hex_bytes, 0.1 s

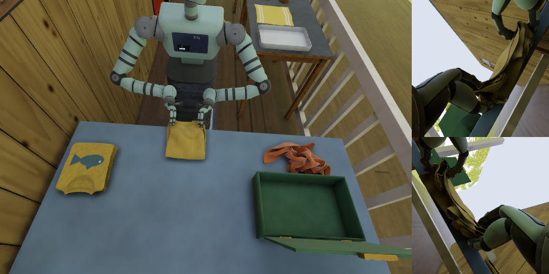R -134 882 632, -4 54 -84, 28 -80 -53, 25, tips 13 19 105, 17 58 106, 3 55 106. L 25 882 624, -3 54 -84, 33 80 50, 25, tips 13 -19 105, 18 -56 106, 4 -56 105. Base. Camera 1697, 4 85 53, 100 -5 0

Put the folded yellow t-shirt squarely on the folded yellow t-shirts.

8008067F8815808803D238008108008007EF8008007F3800800800800800800800D1F8017ED801800811800800817800800800800
